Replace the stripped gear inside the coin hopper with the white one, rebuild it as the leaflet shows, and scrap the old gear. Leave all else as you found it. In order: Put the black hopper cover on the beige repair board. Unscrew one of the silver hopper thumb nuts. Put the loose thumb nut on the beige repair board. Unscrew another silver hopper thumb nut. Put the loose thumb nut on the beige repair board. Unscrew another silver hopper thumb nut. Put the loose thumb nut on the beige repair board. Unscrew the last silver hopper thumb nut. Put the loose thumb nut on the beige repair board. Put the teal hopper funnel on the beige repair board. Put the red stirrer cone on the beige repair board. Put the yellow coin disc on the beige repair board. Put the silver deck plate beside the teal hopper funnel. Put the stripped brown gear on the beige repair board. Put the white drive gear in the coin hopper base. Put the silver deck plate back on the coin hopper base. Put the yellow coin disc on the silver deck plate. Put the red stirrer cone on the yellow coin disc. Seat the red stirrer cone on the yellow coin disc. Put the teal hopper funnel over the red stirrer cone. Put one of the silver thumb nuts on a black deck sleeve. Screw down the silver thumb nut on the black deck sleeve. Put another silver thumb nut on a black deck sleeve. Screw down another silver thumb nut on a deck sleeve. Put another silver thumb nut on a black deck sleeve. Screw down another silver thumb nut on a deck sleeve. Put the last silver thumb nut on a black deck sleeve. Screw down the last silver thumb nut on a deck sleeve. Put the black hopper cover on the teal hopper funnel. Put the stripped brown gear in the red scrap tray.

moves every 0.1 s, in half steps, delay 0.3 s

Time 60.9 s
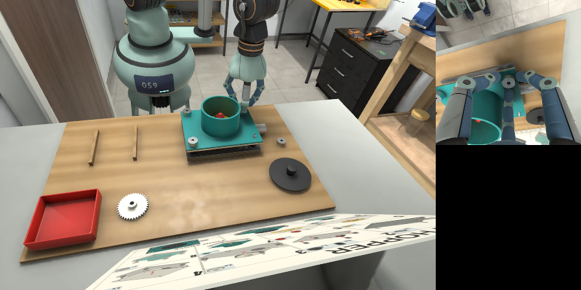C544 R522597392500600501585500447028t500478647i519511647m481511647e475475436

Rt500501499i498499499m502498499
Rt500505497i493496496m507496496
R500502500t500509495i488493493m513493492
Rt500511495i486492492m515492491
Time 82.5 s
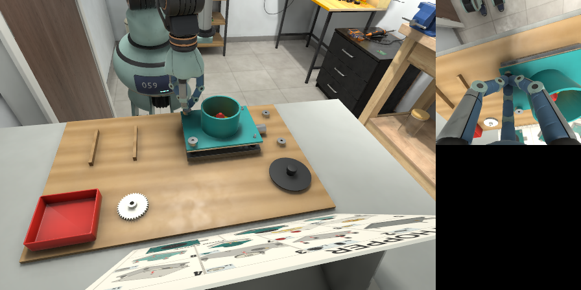C544 R484593384500600500571500430000t500492647i506504647m493503647e456467439

R500502500501618498500
R500502500501618498500
R499500502500618500500
R500500500500620500500m505497497
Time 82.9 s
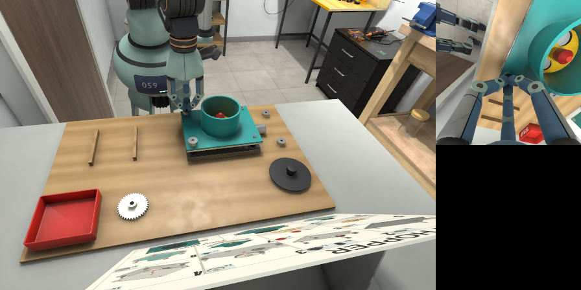C544 R484593384500600501501501400000t500492647i506504647m493503647e457468438

R500500500501618498500
R500500500501618498500
R500500500500620500500
R500500500500620500500
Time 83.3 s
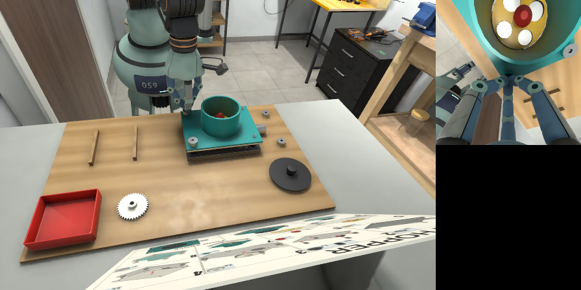C544 R484593384500600500416500445000t500492647i506504647m493503647e457468438

R500500500500618500500
R500500500501618498500i495497497
R500500500501610498500
R500500500500568500500
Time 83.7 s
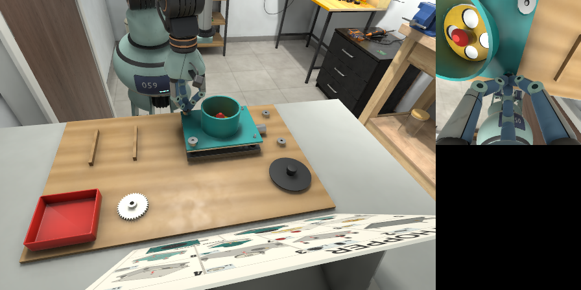C544 R484593384500600500405500531000t500492647i506504647m493503647e457468438

R500500500500526500500t500503498
hold
hold
R500512500500450500500t500504498
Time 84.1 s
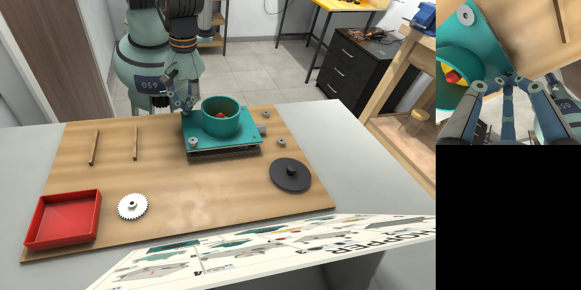C544 R484593384500600500434500575000t500492647i506504647m493503647e457468438

R500522500499400502500
R500518500499384502500
R500516500500382500500t500507496i492495495m509496495
R500516500502380501500i491494495m510495495
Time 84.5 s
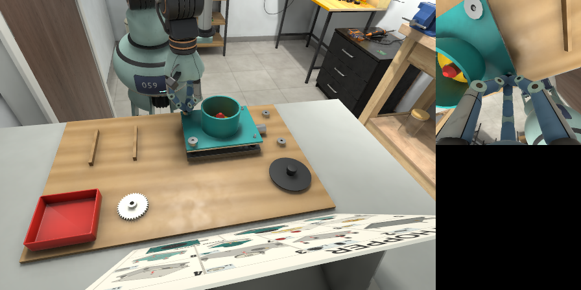C544 R484594384500600500412500547000t500492647i505504646m493503646e457468437

R500516500499378502500t500507497
R500516500499380502500
R500516500500382500500t500508497i491494495m511496495
R500516500502382501500
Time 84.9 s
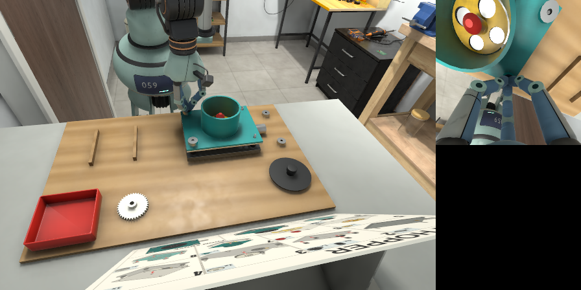C544 R484594384500600500408500461000t500492646i505504646m493502646e457468437

R500516500499380502500
R500516500499382502500
R500516500499380502500
R500516500502380501500
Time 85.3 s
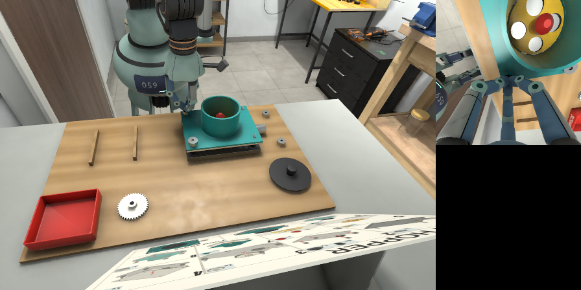C544 R484594384500600500462500407000t500493646i505504646m493503646e457468437

R500516500502382501500
R500516500499382502500
R500516500499380502500
R500516500500380500500
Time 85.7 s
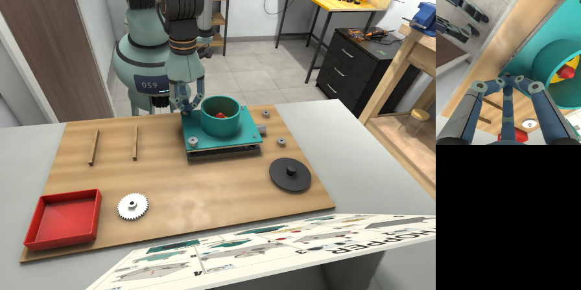C544 R484594384500600500549500413000t500493646i505504646m493503646e457468437

R500516500500382500500
R499516502499380502500
R499516502499380502500
R500516500499382502500
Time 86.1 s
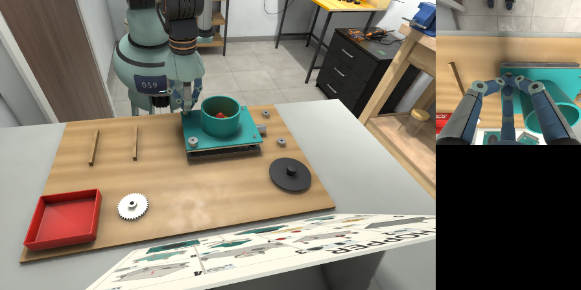C544 R484594384501600500600499494000t500493646i505504646m493503646e457468437

R500514500501396503500
R500502500502478501500
R499490502501566498500
R499488502500606500500
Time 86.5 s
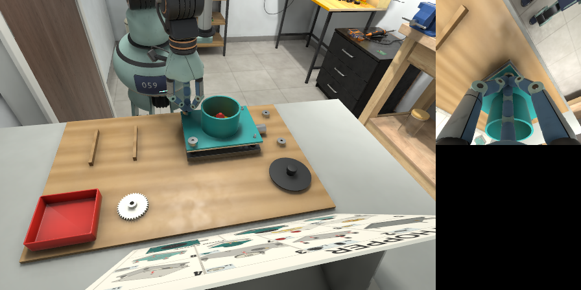C544 R484594384500600500571500571000t500493646i505504646m493503646e457468437

R499494502500614500500
R501500498500616500500
R501500498501614498500
R500500500501616498500
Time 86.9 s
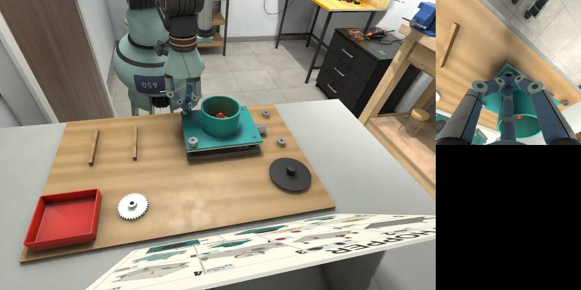C544 R484593384500600500599500514000t500493647i505504647m493503647e456467439

R499500502501610498500m510495495
R500500500500566500500t500501498i496497497m504498497
Rt500491499i507503499m494504499
Rt500484500i515508500m486508500
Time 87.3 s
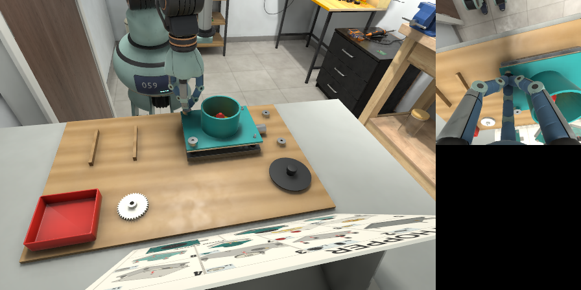C544 R484593384500600500576500435000t500493647i505504647m493503647e456467439

Rm487509501
Rm491506501
Rt500497500
hold
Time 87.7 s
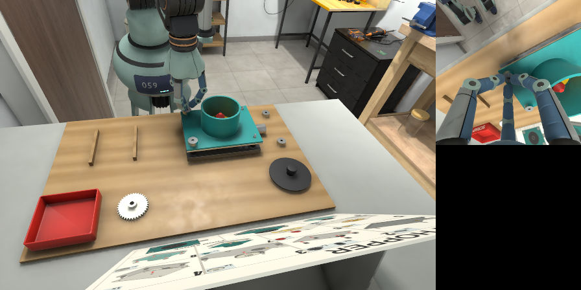C544 R484593384500600500569500428018t500481646i514508646m485508646e456467439

R500502500
R500510500
R500518500
R500520500
R500516500
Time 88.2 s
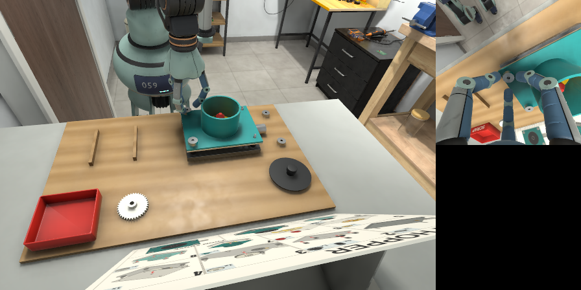C544 R484593384500600500569500428032t500476647i520512647m480512647e457468438

R500510500
hold
hold
hold
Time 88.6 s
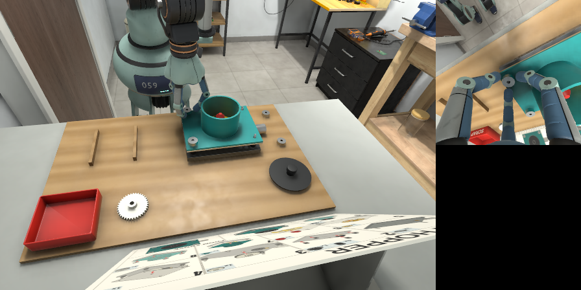C544 R484597384500600500569500428032t500476647i521512647m480512647e458469436

Rt500505500i495497500m505497500
hold
Rt500505500i495497500m505497500
Rt500505500i495497500m505497500
Rt500505500i497498500m505497500
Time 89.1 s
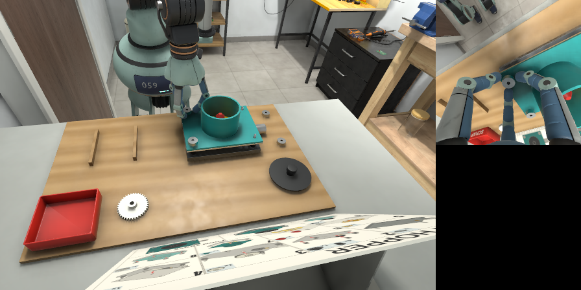C544 R484597384500600500569500428027t500479647i518511647m482511647e458469436

Rt500503498i495497497m505497497
Rt500506496i490494494m510494494
Rt500510494i485492491m514492491
R500500500500478500500
R500500500500438500500
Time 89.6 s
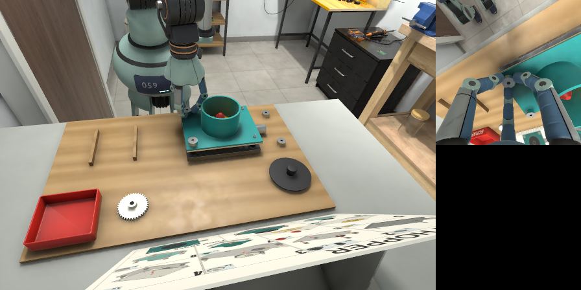C544 R484597384500600500569500428019t500482647i515509647m485509647e458469436

R500500500500408500500
R500500500500400500500
R500496500500422500500
R500492500500462500500
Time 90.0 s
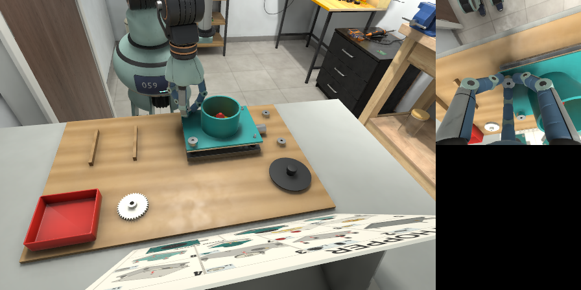C544 R484597384500600500588500452018t500483646i515508646m486508646e458469436

R500490500
R500488500
R500490500499500502500
hold
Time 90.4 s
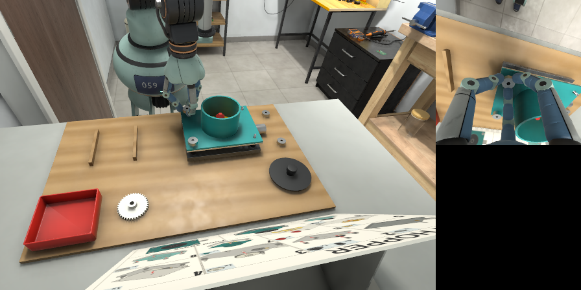C544 R484596384501600500600499496018t500483646i515508646m486508646e457468437

hold
hold
R490484499501526498500
R478468497501556498500
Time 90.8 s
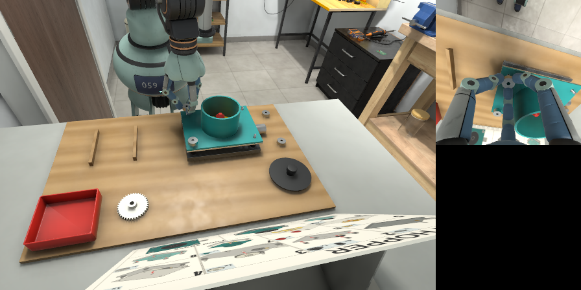C544 R484594384500600500600500496018t500483646i515508646m486508646e457468438

R465472492500580500500
R457486490502594501500
R453498489502600501500
R453506489500604500500
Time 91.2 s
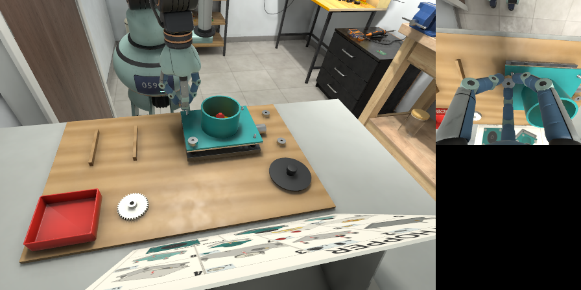C544 R481590383501600500595499468018t500483646i515508646m486508646e455467440

R459520491500606500500
R467532491500606500500
R477540492500602500500
R484546497500598500500
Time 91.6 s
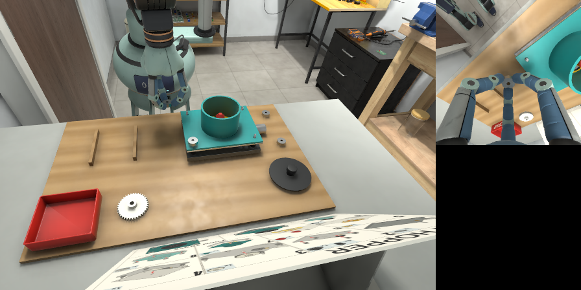C544 R470591381500600501537501407018t500483646i515508646m486508646e451466439

R488552498500582500500
R492554499500560500500
R498548499500532500500
R500538500t500507497i490494495m511495495
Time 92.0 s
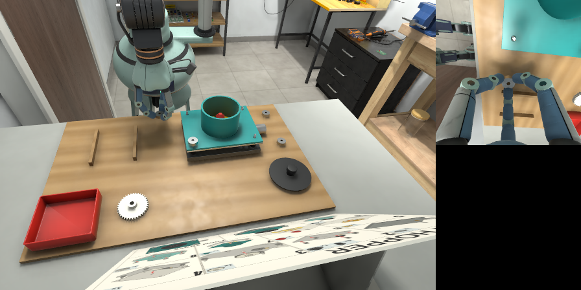C544 R466601380500600501467501406018t500483646i515508646m486508646e452470432

R500520500t500502499i496498498m504498498
Rt500499500i501501500m499500500
Rt500497500i503502500m497502500
Rt500495500i504503500m496503500
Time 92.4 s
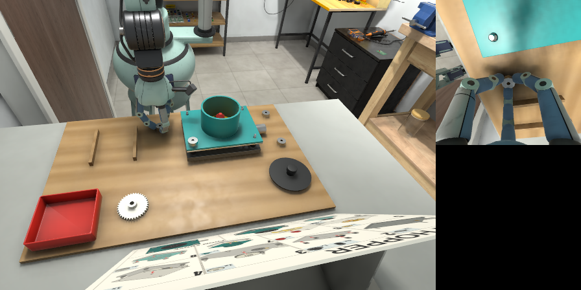C544 R466609380500600501454501411018t500482646i515508646m486508646e453474427

Rt500493500i506504500m493504500
Rt500496500m494504500
Ri503502500m494503500
Rm497502500
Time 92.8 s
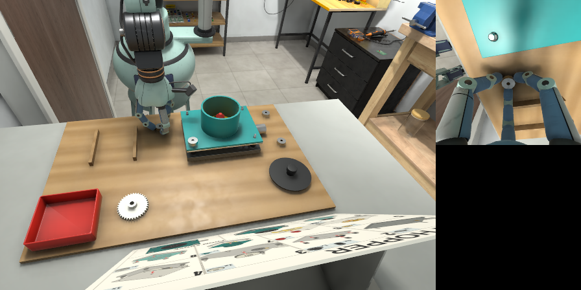C544 R465609380500600501454501411029t500477646i519511646m481511646e453474427

Rm500501500
Rm501500500
Rm501499500
hold
R500496500t500504500i496498500m504498500
R500472500
R501444498500504500500i496498500m504498500
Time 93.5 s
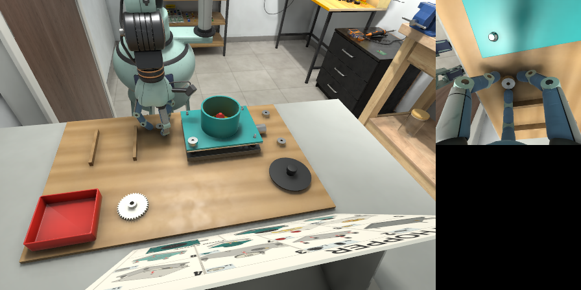C544 R465609380500600501454501411035t500475646i522513647m477513646e453474427

R506428496500530500500t500504500i496497500m504498500
R512426489500558500500i496497500m504498500
R521432482500580500500t500504501i496497500m504498500
R528440471500592500500t500504501i495498500m504497500
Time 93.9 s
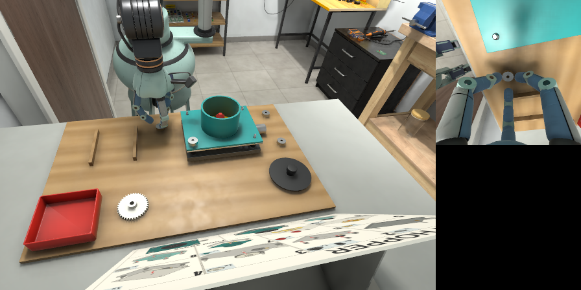C544 R466599379500600500446500416026t500479646i518510647m482511646e451469434

R538454462500596500500t500504500i495498500m504497500
R547468454501598498500t500506500i495498500m504497500
R552484450501600498500t500505500i495497500m504498500
R555496449501600498500t500505500i495497500m504498500
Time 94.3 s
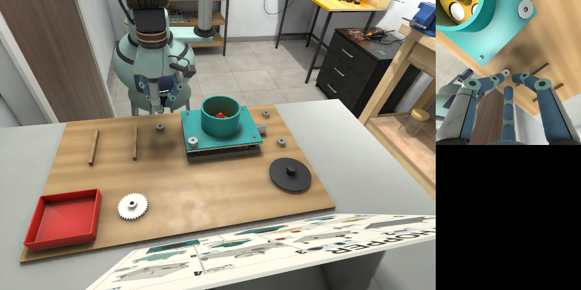C544 R471587374500600500409500458016t500484647i513508647m486508647e451467438

R556500447500600500500t500505500i495497500m504498500
R553504448500598500500t500505500i495497500m504497500
R543516459499582497500t500505500m505497500
R533526471499562497500t500503499i498498498m503498499
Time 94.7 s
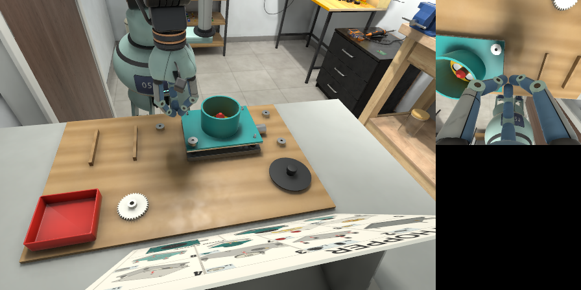C544 R484584362500600501408499540003t500491647i507504647m491505647e457473430

R518520485500534500500t500506497i493495496m506497497
Rt500506497
hold
R497498501498500499500m506497497
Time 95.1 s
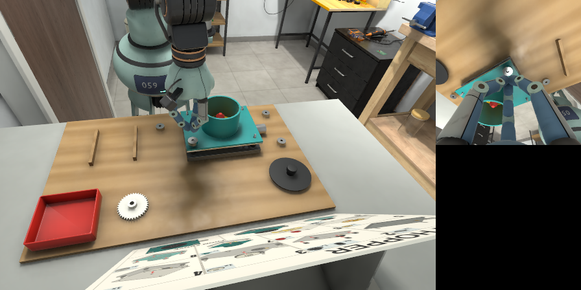C544 R491588355500600501436499577000t500493647i506504648m493504647e462479423

R500500500
hold
R500504500
R497524501500504500500i493496496
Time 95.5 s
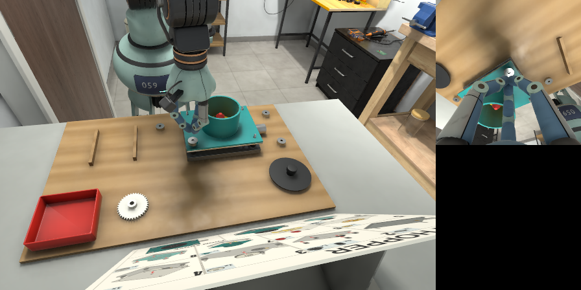C544 R491588355500600500437500577000t500493647i506504648m493504647e461478423

R497546503500500500500
R499550502500456500500t500505497i494496496
R500540500500408500500
R500526500500386500500
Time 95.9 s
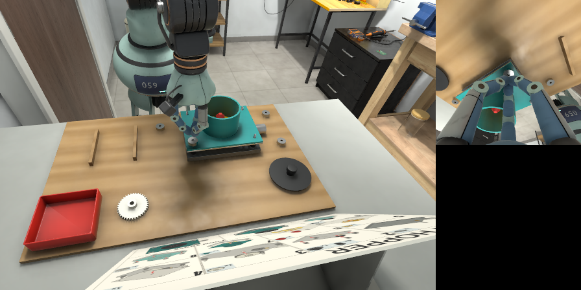C544 R491591356500600500438500578000t500493647i506504648m493504647e462479422

R500526500500382500500t500508496i491494495m509495495
R500526500501380503500i490494494m510494494
R500526500501380503500m510494495
R500524500502382501500t500509497i490493495
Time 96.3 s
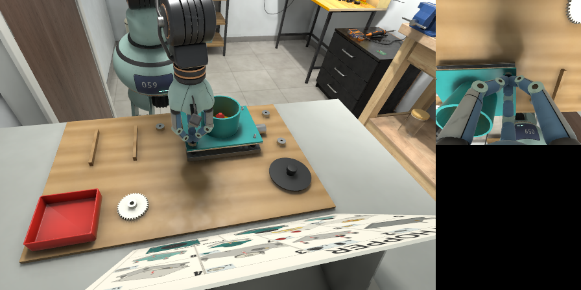C544 R490595356501600500401501512000t500493647i505504647m493504647e462481420

R500524500502380501500
R500524500499380502500
R500524500499380502500t500508496i490492494
R500522500501382503500
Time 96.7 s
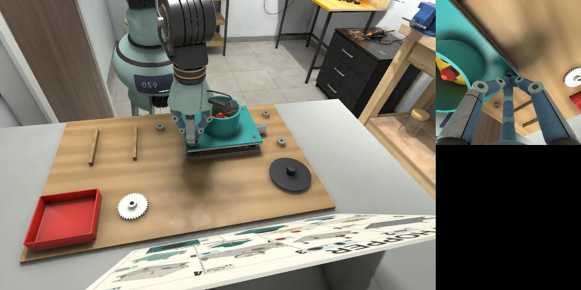C544 R491595356501600500421501438000t500494647i505505647m493504647e463481420

R500520500501380503500
R500520500501380503500
R500518500499380502500
R500518500500378500500
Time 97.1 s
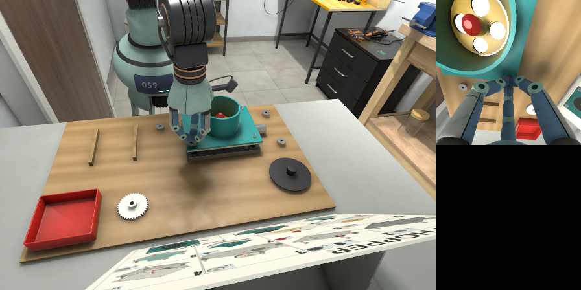C544 R491595356500600500509500400000t500494647i505505647m493504647e462481420

R500518500501380503500
R500518500501382503500
R500518500499382502500
R500518500500382500500
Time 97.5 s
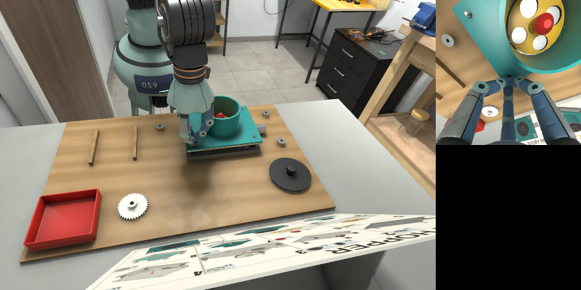C544 R491595356500600500584500446000t500494647i505505647m493504647e463481420

R500518500502382501500
R500518500499380502500
R500518500499380502500
R500518500499380502500
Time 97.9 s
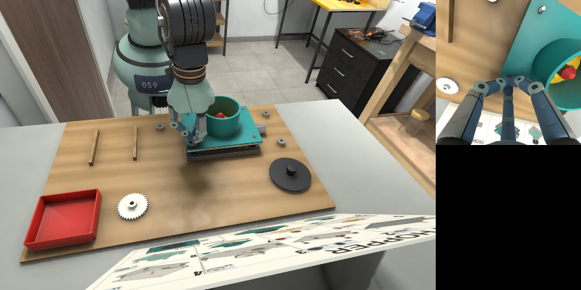C544 R490595356501600500595499531000t500494647i505505647m493504647e462481420

R500518500501382503500
R500518500502380501500
R500514500500396500500
R500496500500480500500
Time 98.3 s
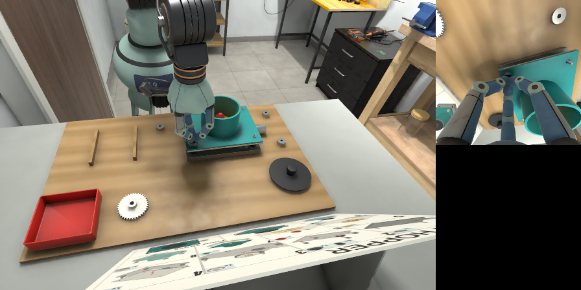C544 R490595356500600500546500589000t500494647i505505647m493504647e462481421

R500478500502568501500
R500478500500608500500
R499492502500618500500
R500502500501618498500
